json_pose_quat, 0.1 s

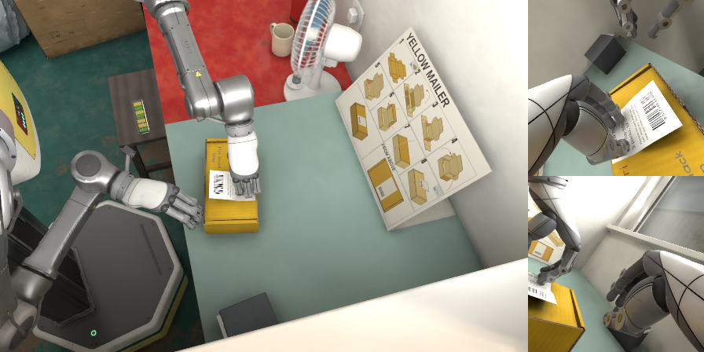R 338 -219 912, 45 -49 -75, 50 -56 67, 16, tips 16 35 134, 25 67 136, 6 67 136, -12 68 131. L 488 -174 865, 9 -4 -99, 31 95 0, 25, tips 15 -30 134, 25 -70 135, 7 -71 135, -11 -72 131. Base. Camera 287 -607 1823, 24 40 -89, 89 -45 4
{"right": {"position": [0.338, -0.219, 0.912], "rotation": [0.332, 0.872, 0.334, 0.130], "gripper": 0.016, "thumb": [0.016, 0.035, 0.134], "index": [0.025, 0.067, 0.136], "middle": [0.006, 0.067, 0.136], "ring": [-0.012, 0.068, 0.131]}, "left": {"position": [0.488, -0.174, 0.865], "rotation": [0.050, 0.156, 0.986, -0.010], "gripper": 0.025, "thumb": [0.015, -0.030, 0.134], "index": [0.025, -0.070, 0.135], "middle": [0.007, -0.071, 0.135], "ring": [-0.011, -0.072, 0.131]}, "base": [0.000, 0.000, 0.000]}

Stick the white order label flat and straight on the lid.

{"right": {"position": [0.339, -0.220, 0.911], "rotation": [0.333, 0.872, 0.334, 0.129], "thumb": [0.016, 0.034, 0.135], "index": [0.025, 0.066, 0.136], "middle": [0.006, 0.066, 0.136], "ring": [-0.012, 0.069, 0.131]}, "left": {"position": [0.488, -0.173, 0.860], "rotation": [0.052, 0.155, 0.986, -0.005], "gripper": 0.030, "index": [0.026, -0.080, 0.138]}}
